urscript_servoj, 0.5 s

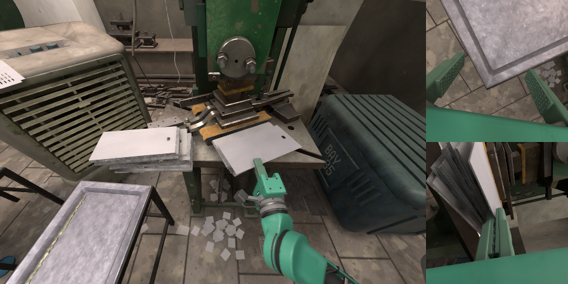R joints -11 -59 30 140 86 66 -43, 354 -365 834, 73 -68 -1, 1 0 100, 1. L joints 13 -26 64 90 131 139 116, 449 321 708, 34 0 -94, 0 -100 0, 104. Torso joints 3. Base. Head -47 47. Camera 254 -58 1225, 46 -50 -73, -73 -68 0
servoj([-0.1947, -1.0345, 0.5190, 2.4350, 1.5039, 1.1602, -0.7442]) # right
rq_move(253) # right
servoj([0.2268, -0.4587, 1.1127, 1.5780, 2.2918, 2.4290, 2.0206]) # left
rq_move(0) # left
set_torso([0.003])
set_base([0.000, 0.000, 0.0000])
set_head([-0.8254, 0.8207])

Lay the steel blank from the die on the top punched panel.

servoj([-0.1966, -1.0296, 0.4808, 2.4128, 1.4578, 1.1414, -0.6683]) # right
rq_move(216) # right
set_base([0.000, 0.000, 0.0001])
